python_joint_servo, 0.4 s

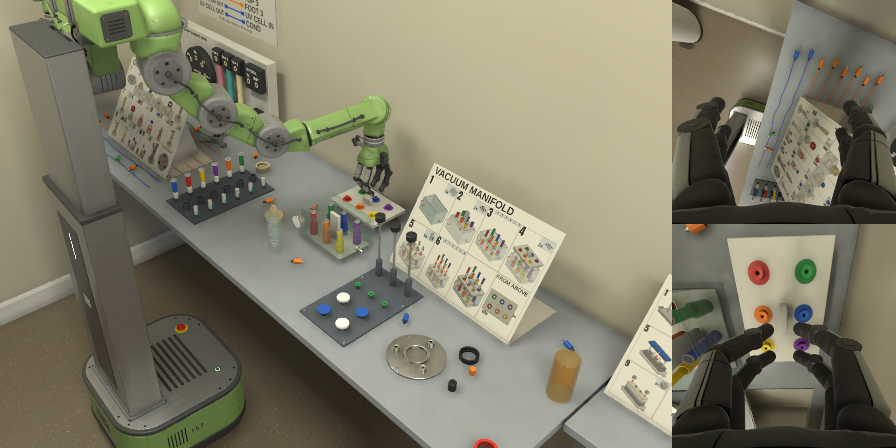R joints 17 40 1 59 137 124 119, 612 -353 103, 0 0 -100, 100 2 0, 21, tips 18 -18 146, 18 19 147, -18 19 146, -18 -18 146. L joints 85 11 78 26 114 156 -133, 121 687 284, 0 -1 -100, 95 32 0, 126, tips 18 74 147, 18 -74 147, -18 -74 147, -18 74 147. Torso joints 785. Base. Camera -567 -1654 1204, 51 64 -58, 78 -62 0
right.servo_j([0.288, 0.692, 0.026, 1.025, 2.392, 2.158, 2.081])
right.gripper.move(0.021)
right.move_thumb(0.018, -0.018, 0.146)
right.move_index(0.018, 0.019, 0.147)
right.move_middle(-0.018, 0.019, 0.146)
right.move_ring(-0.018, -0.018, 0.146)
left.servo_j([1.492, 0.185, 1.368, 0.460, 1.981, 2.714, -2.324])
left.gripper.move(0.126)
left.move_thumb(0.018, 0.074, 0.147)
left.move_index(0.018, -0.074, 0.147)
left.move_middle(-0.018, -0.074, 0.147)
left.move_ring(-0.018, 0.074, 0.147)
torso.move(0.785)
base.move(0.000, 0.000, 0.000)

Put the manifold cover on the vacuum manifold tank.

right.servo_j([0.288, 0.694, 0.019, 1.019, 2.402, 2.141, 2.092])
right.gripper.move(0.025)
right.move_thumb(0.018, -0.020, 0.146)
right.move_index(0.018, 0.021, 0.146)
right.move_middle(-0.018, 0.021, 0.146)
right.move_ring(-0.018, -0.020, 0.146)
left.servo_j([1.491, 0.186, 1.368, 0.459, 1.981, 2.715, -2.323])
